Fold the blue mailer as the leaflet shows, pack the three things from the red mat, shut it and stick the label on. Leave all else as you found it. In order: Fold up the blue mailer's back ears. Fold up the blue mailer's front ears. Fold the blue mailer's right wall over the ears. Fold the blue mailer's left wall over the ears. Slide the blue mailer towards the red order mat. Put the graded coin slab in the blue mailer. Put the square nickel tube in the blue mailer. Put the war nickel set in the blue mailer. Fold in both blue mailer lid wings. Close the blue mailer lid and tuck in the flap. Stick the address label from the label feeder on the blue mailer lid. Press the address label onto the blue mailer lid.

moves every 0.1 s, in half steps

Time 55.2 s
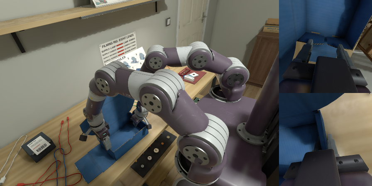C535 R478683425474590534573495568015e510565402 L436667378500600501569501427071e473557353

hold
hold
hold
R506528503513500501510
R509528506516500498504
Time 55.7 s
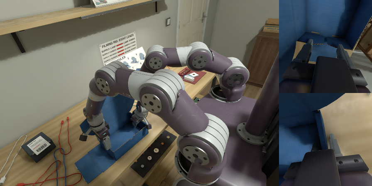C535 R478683425475590535573494568025e510565402 L436667378499600500569501428071e473557353

R509528506517500497500
R509528506517500497503
R509526506517502497500
R509526506516502498500
hold
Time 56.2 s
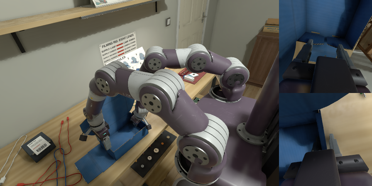C535 R479683426479590539572487568024e509565400 L436667378500600500569501428071e473557353

R504528504514502503500
hold
hold
R504528501510502504495
R503528500507502507476
R503528500506502508500
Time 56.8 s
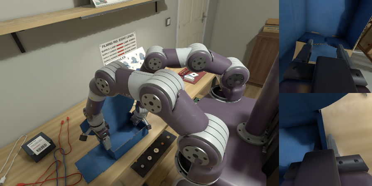C535 R478683426477590537573491568017e509565401 L436667378500600500569501428071e473557353

R504528501507502507500
R504526501509500506500
hold
R506526503511498503500
L501506499
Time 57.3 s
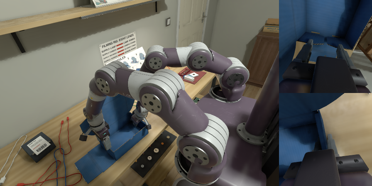C535 R478683425475590535574494567015e510565402 L436667378500600500569501428071e473557353

L497490494499490499500
L493470490499478499460
L487464487500470500460
L484474482500466500460
L483488477500464500469
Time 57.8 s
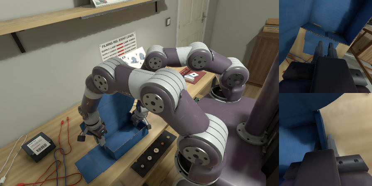C535 R478683425475590535574494567015e510565402 L433661374500600500584500446003e473553350

L481496476500464500500
L480500475500464500500
L480500478500466500500
L481502476499466501500
L484504476497464500500
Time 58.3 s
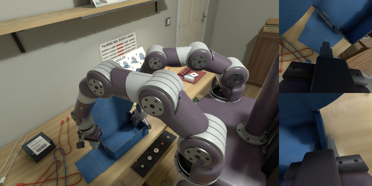C535 R478683425475590535574494567015e510565402 L428661367500600500597500477000e470553346

L487504476499464499500
L487504476500466500500
L490506476500466500500
L494506477500468500500
L496506482499472501500
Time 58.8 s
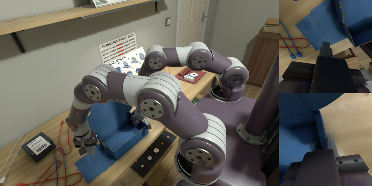C535 R478683425474590535574494567015e510565402 L426663360500600500600500509000e468554342

L494504486499478501500
L497502492500488500500
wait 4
L500500503
hold
L500502503
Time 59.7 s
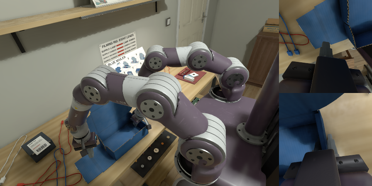C535 R478683425474590535574495568015e510565402 L425663359500600500599500516000e467554341

hold
hold
hold
R506518503 L500502497500488500500
R506510506 L501506493500476500500
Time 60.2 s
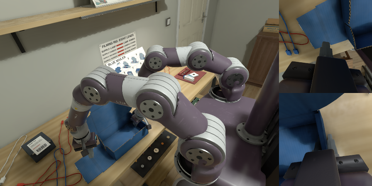C535 R478683425474590535573495568015e510565402 L425664359500600500597500522000e467554341

R507508510513496501500 L503508489500468500500
R509506520513494501500 L503508486500464500500
R512506534511490503500 L504508487500462500500
R514506545510486501500 L504510487499462501500
R515508551510484501500 L503510489499464501500
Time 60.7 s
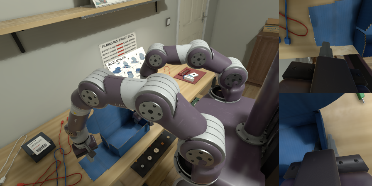C535 R479683432471590534568494573015e512564407 L425667355500600500584500554000e466555340

R516508552510484501500 L503512489500464500500
R515506551510484501500 L503514489500464500500
R512506545511484503500 L503518489500464500500
R510506535511488503500 L504526487500464500500
R509508525510492501500 L504538490500468500500
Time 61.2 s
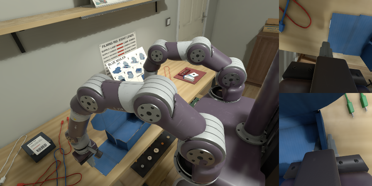C535 R482683442468590531560494580015e516564417 L425673351500600500561500579000e465559338

R504510516 L504548496500482500500
R503512508 L503548500
L504530501499500501500
hold
hold
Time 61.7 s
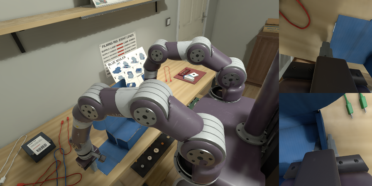C535 R482683443468590530559494580015e516564419 L426681351500600500557500582000e463566339

L501498501
L500500503
L493510507500502500500
L489520511500504500500
L492520509500504500500
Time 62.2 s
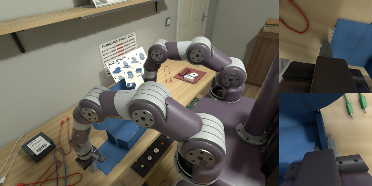C535 R482683443468590530559494580015e516564419 L424684353500600500559500581000e462569339

L499516504
L503514503
L504512504
L506508508
R501512507 L510508513
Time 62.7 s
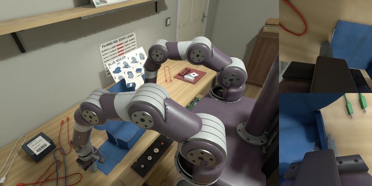C535 R482683443468590530559494580015e516564419 L424686353500600500559501581000e461572340

L510508513
L511504511
L510496510
L507486507
R503512506 L509472508
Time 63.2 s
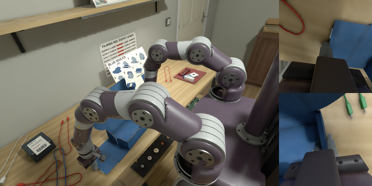C535 R482683443468590529559495581015e516564419 L425684355500600499559501581000e462571341

R503512506511498503500 L510464510
L513460515
L517460520501500499500
L519464524506500494500
L523472528511500491500
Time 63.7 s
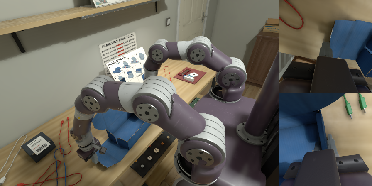C535 R483683443467590529559495581015e516564419 L427674358501600502559498581000e465562342

L529480534515500487500
L533488541518500484500
L539504546518500484500
L534514545518500487500
L524532530515500490500
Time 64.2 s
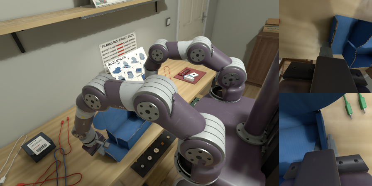C535 R483683443467590529559495581015e516564419 L435674369512598517558479579000e466561343

L513548513508500494500
L507554504
L504544504
L504518504
L504492504
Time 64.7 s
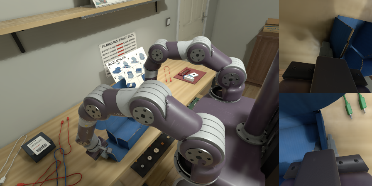C535 R483683443467590529559495581015e516564419 L436683370514597519558476578000e464571343

L507472510
L511462514
L517454523
L523450528
L526454534500500500500
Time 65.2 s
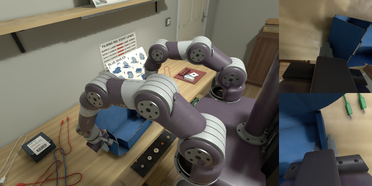C535 R483683443467590529559495581015e516564420 L439672374513597518558477579000e467561345

L526460534499500501518
L527470535499500501500
L530480538499500501536
L530494538
L529504537497500500520
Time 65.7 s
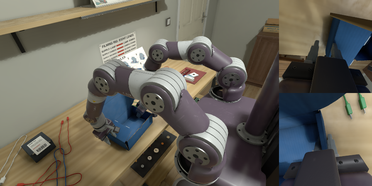C535 R483683443467590529559495581015e516564419 L446665383512598517558479579052e473554350

L530508538
L530508538500500500500
L523512528
hold
hold
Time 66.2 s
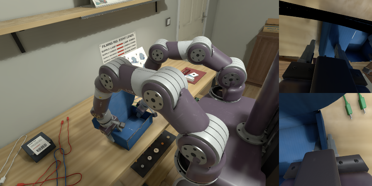C535 R483683443467590529559495581015e516564419 L450667390512598517557479579058e476555355

hold
L506506508496502501500
L510510518492502506497
L510514518492500511500
L507516513493498516489
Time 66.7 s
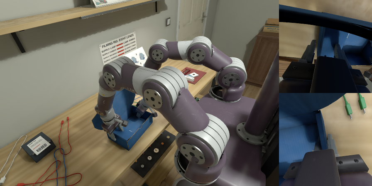C535 R483683443467590529559495581015e516564419 L452669393507599513559486580044e478556359

L501518507495498523500
L494518506496498527495
L489520506503498525500
L486522506510498524493
L486524503516500521500
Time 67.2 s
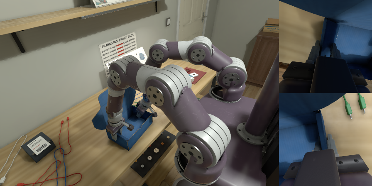C535 R483683443467590529559495581015e516564419 L450674394485598515559497581033e482557362

L486524506516500518494
L486522506514500517500
L486520509514502517496
L486518506510500518500
L490514501506498517500e604598406
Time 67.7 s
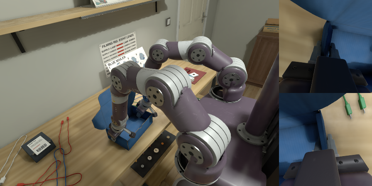C535 R483683443467590529559495581014e516564420 L446678395470592526560496580026e482561362

L491512497502498516492
L490512496499498521500
L491512497493498518490
L491510497492500511490
L496510501494500506492e542532469
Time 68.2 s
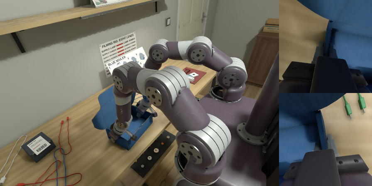C535 R483683443467590529559495581014e516564420 L445679394460588524560505580015e483563365

L497508503496498504492e530524479
L499506504497500503492e506508506
Le492500517
Le496502516
Le497502514
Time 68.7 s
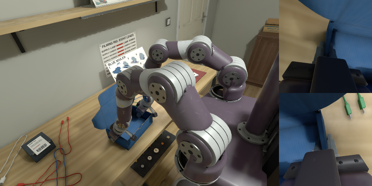C535 R483683444467590530559495580014e516564420 L444680395460588525560504580014e486565361

Le500504514
Le499504513
L501506501
hold
L501506501496498504508
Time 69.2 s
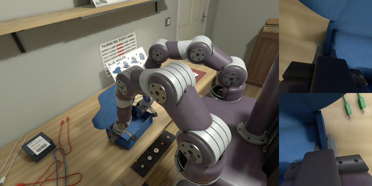C535 R483683444467590530559495580014e516564420 L444680395460588525560504580014e486565361

L500510500
L500514500497498503508
L500520500
L501522499499498501508
L501524499
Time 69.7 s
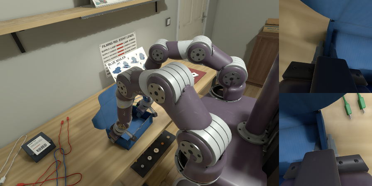C535 R483683444467590530559495580014e516564420 L444681395460588524559506580016e486567362

L501526499
L500526500
L500528500
L500526500
L500526500
